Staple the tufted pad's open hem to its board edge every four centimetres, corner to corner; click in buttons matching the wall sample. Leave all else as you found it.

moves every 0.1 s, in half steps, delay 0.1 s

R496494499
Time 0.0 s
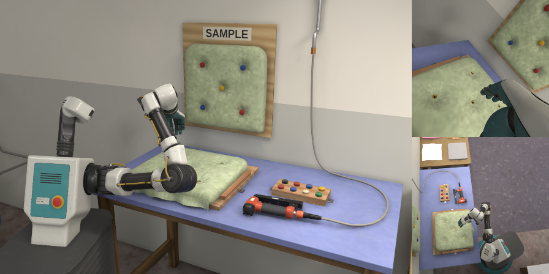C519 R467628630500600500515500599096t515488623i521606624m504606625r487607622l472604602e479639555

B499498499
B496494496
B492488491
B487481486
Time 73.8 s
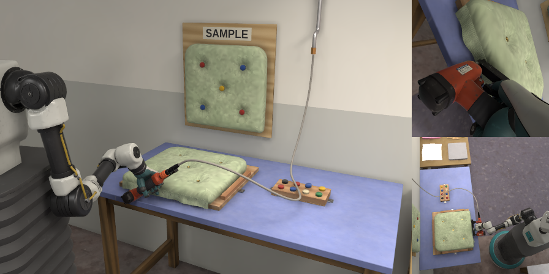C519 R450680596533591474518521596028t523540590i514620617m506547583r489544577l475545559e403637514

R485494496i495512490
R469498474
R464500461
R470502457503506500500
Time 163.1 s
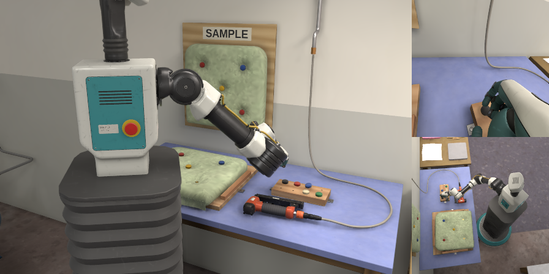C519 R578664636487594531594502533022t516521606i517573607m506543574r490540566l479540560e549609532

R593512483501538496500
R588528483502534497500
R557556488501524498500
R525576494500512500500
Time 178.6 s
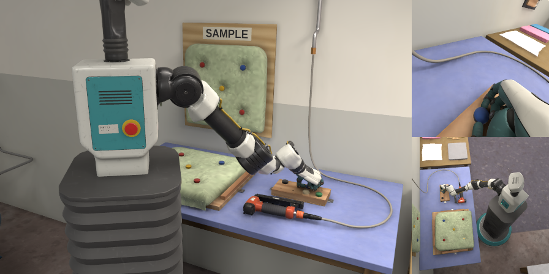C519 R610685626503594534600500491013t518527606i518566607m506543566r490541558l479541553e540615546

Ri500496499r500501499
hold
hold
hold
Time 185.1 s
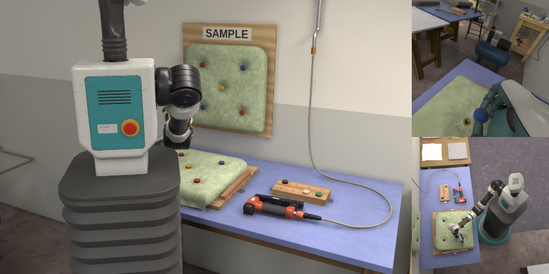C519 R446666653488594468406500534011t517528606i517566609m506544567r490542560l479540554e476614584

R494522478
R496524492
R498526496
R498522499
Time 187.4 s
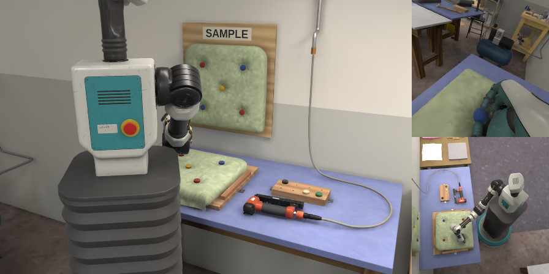C519 R445675650488594468406500534017t517525607i517570609m506544568r490542560l479540555e476615582

Rt499492500i500504499m500499505l500498503
Rt498494499m500500504r500500502
R502494497i500499500m500500503l500500502
R502484497t500496499r499500502
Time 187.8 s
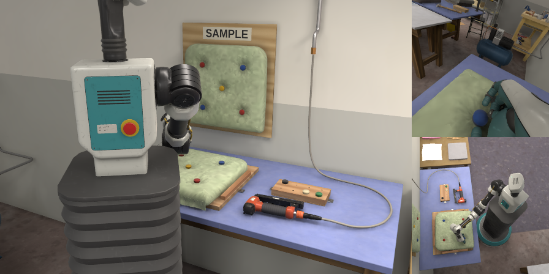C519 R445674650489594468406500534025t516518606i517574608m506544573r491541563l478538558e476616582

R509476494500498497500r499500502l501500501
R520472490497496490500t501502500l501500501
R527480488495494486500t501504500
R524496488495496486500t500504500r500499501
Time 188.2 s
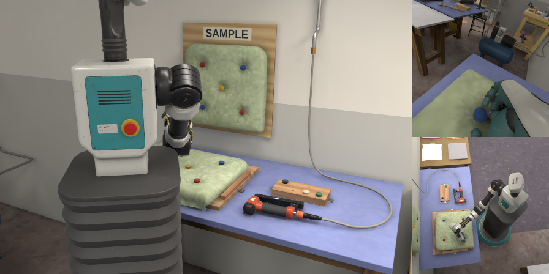C519 R449670648494594466405506532025t517518607i516573608m506543574r490541565l479539559e476616581

R514510491l500500501
R506518495498498496500
R500520497
R500524497
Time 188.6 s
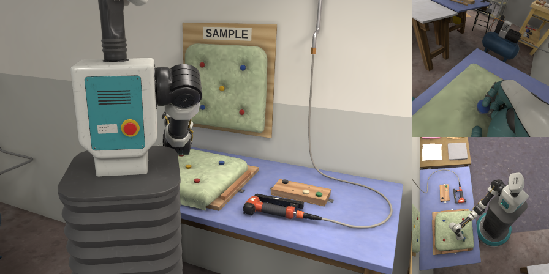C519 R451672648498594465405509530021t517521607i517571606m506543574r490540566l479539560e476616582

R502524494i499502502
R505522494i499504504
Ri498505505
Ri498506506
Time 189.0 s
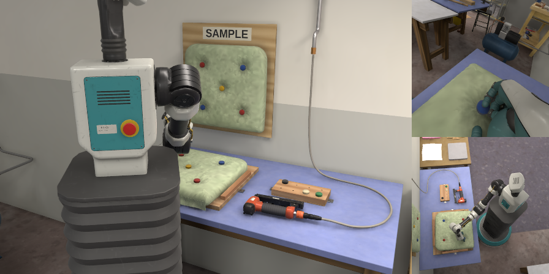C519 R451673648497594466405508530020t517521607i518570604m506543574r490540566l479539560e477615583

Ri497507506
R505518494i497508507
R505510494
R505500494i497509507
R503476492496502495500i497508506
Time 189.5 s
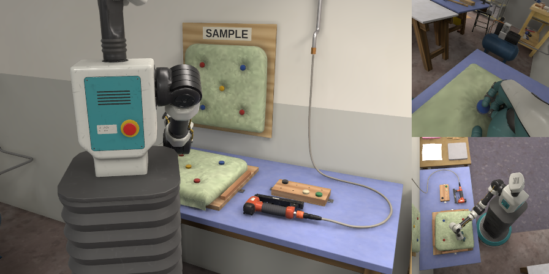C519 R452672648497594466405508530022t517521607i517572608m506543574r490540566l479539560e477616582

R506450489498504496500
R514428475498510499500i499502501
R527420460498516499500i501496497
R540424447498522499500i501495496
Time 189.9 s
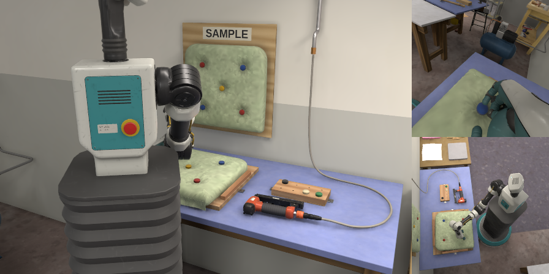C519 R455660644496594465407510536025t517521607i515578611m506543574r490540566l479539560e479621576

R546432442498524499500
R542442447499524502500i501498498
R534452455499520502500
R524466468498514499500
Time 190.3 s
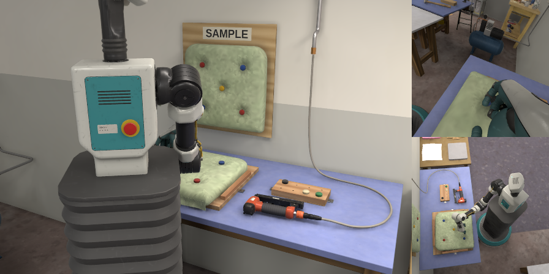C519 R463648633490594467414509551022t517521607i517574608m506543574r490540566l479539560e488628565

R513478480498508499500
R503488490
hold
hold
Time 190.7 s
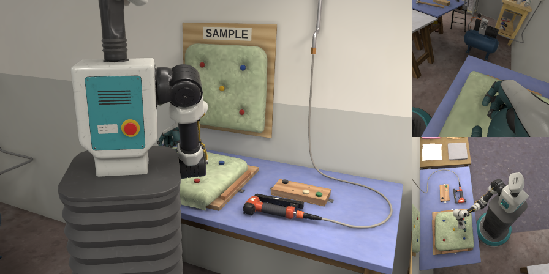C519 R465646631489594466416510554022t517521607i517573608m506543574r490540566l479539560e490629563

hold
hold
hold
hold
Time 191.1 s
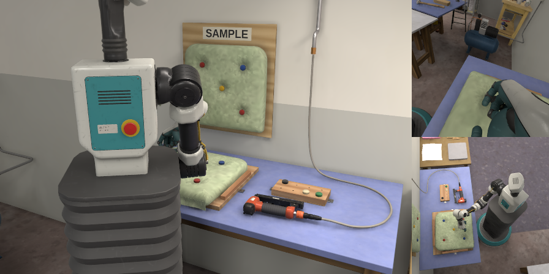C519 R465646631489593466416510554022t517521607i517573608m506543574r490540566l479539560e490629564

hold
hold
hold
hold
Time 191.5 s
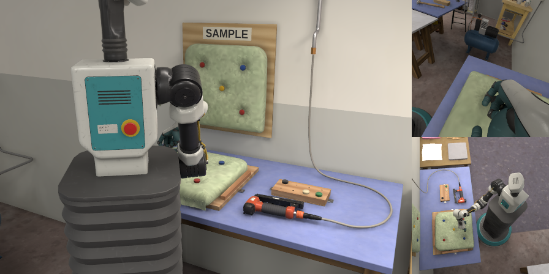C519 R465646631489593466416510554022t517521607i517573608m506543574r490540566l479539560e490629564

done
